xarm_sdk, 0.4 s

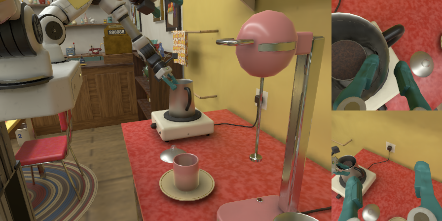R 431 -69 1384, 83 44 -35, 54 -79 29, 72. L 528 212 1091, 50 -47 -73, -68 -73 1, 22. Camera 240 -761 1326, 23 92 -32, 97 -26 -5
right.set_servo_cartesian([430.7, -68.6, 1384.2, 139.8, -63.1, 71.7])
right.set_gripper_position(850)
left.set_servo_cartesian([528.5, 211.5, 1090.6, 179.5, -43.3, -42.5])
left.set_gripper_position(260)

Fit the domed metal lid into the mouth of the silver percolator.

right.set_servo_cartesian([431.4, -68.2, 1384.1, 139.7, -63.1, 71.7])
left.set_servo_cartesian([524.6, 217.0, 1114.4, 179.6, -43.2, -42.5])
